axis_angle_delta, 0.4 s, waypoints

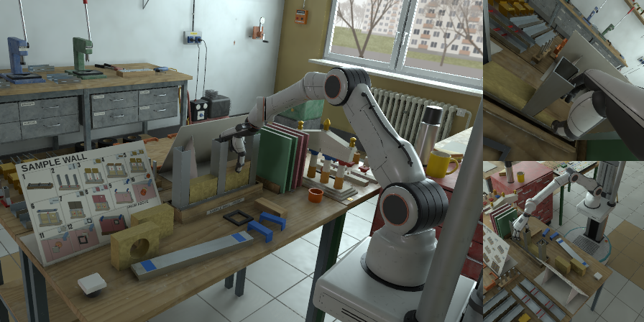R 810 -243 146, 0 -2 -100, 100 -10 0, 62, tips 21 25 176, 33 108 178, 9 108 178, -14 57 94, -30 56 84. Base. Camera -141 936 759, 56 -74 -36, -77 -63 9

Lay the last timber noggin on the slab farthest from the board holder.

position: -1.0 -0.2 13.9; rotation: -0.03 0.11 -0.99 3.0; gripper: 6.2; thumb: 0.0 0.0 0.0; index: 0.0 0.0 0.0; middle: 0.0 0.0 0.0; ring: 0.0 0.0 0.0; little: 0.0 0.0 0.0
